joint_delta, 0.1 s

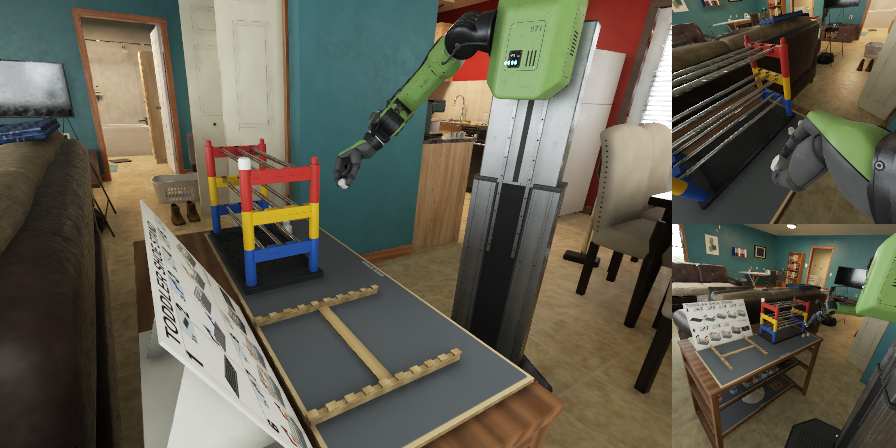R joints -31 47 131 -77 135, 362 -366 206, 56 19 -80, 6 -98 -19, 8, tips 15 29 124, 16 61 125, 6 45 63, -10 43 56. Torso joints 829. Base. Camera 1158 263 441, -73 -60 -34, -64 77 3

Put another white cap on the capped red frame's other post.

R522517496585515492t501517495i503484494m500500500r500499500 B500500500
